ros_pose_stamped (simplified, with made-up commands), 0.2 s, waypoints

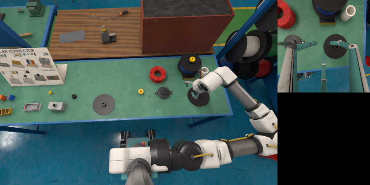R 433 -394 136, 30 -12 -95, -53 -85 -6, 54, tips 0 -34 200, 29 17 200, -29 17 200. Base. Camera 90 -13 989, 36 -1 -93, -5 -100 -1
pose: {position: {x: 0.4333, y: -0.3939, z: 0.1365}, orientation: {x: 0.947, y: -0.275, z: 0.165, w: 0.015}}
gripper: {position: 0.0536}
thumb: {thumb_x: 0.0000, thumb_y: -0.0335, thumb_z: 0.1998}
index: {index_x: 0.0286, index_y: 0.0166, index_z: 0.1998}
middle: {middle_x: -0.0285, middle_y: 0.0166, middle_z: 0.1998}
base: {forward: 0.0000, left: 0.0000, turn_left: 0.000}

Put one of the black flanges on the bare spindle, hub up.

pose: {position: {x: 0.4250, y: -0.4473, z: 0.0926}, orientation: {x: 0.952, y: -0.274, z: 0.137, w: 0.030}}
gripper: {position: 0.0540}
thumb: {thumb_x: 0.0000, thumb_y: -0.0338, thumb_z: 0.1998}
index: {index_x: 0.0288, index_y: 0.0168, index_z: 0.1998}
middle: {middle_x: -0.0288, middle_y: 0.0169, middle_z: 0.1998}
base: {forward: 0.0000, left: 0.0001, turn_left: 0.000}
